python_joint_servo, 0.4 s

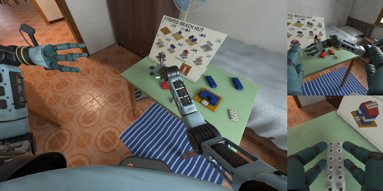R joints 35 -6 -23 71 5 -49 95, 693 -7 779, 77 30 -56, 36 -93 0, 25, tips 19 -21 131, 19 20 131, -19 22 132, -19 -23 132. L joints 11 42 27 107 -58 90 -126, 431 282 1030, 29 -95 -13, -93 -31 21, 112, tips 19 66 131, 19 -66 131, -19 -66 131, -19 66 131. Torso joints 570. Base. Camera 125 11 1260, 58 7 -82, 12 -99 0
right.servo_j([0.608, -0.101, -0.410, 1.241, 0.088, -0.860, 1.657])
right.gripper.move(0.025)
right.move_thumb(0.019, -0.021, 0.131)
right.move_index(0.019, 0.020, 0.131)
right.move_middle(-0.019, 0.022, 0.132)
right.move_ring(-0.019, -0.023, 0.132)
left.servo_j([0.189, 0.739, 0.477, 1.872, -1.014, 1.564, -2.196])
left.gripper.move(0.112)
left.move_thumb(0.019, 0.066, 0.131)
left.move_index(0.019, -0.066, 0.131)
left.move_middle(-0.019, -0.066, 0.131)
left.move_ring(-0.019, 0.066, 0.131)
torso.move(0.570)
base.move(0.000, 0.000, 0.000)

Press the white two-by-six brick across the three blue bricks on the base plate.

right.servo_j([0.474, 0.207, -0.317, 1.603, 0.530, -1.023, 1.373])
right.move_index(0.019, 0.021, 0.131)
right.move_middle(-0.019, 0.018, 0.131)
right.move_ring(-0.019, -0.019, 0.131)
left.servo_j([0.189, 0.739, 0.477, 1.871, -1.014, 1.564, -2.196])
